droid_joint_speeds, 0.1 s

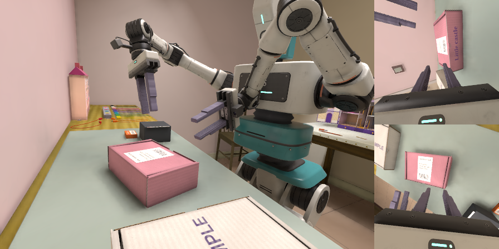R joints 119 34 -107 77 -52 85 34, 516 -139 985, -4 31 -95, 11 -94 -31, 42. L joints 126 -8 -116 130 -123 102 57, 438 21 952, 94 12 -32, -32 -4 -95, 42. Torso joints 250. Base. Camera 767 433 1072, -56 -80 -21, -82 56 6

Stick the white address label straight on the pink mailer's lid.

done
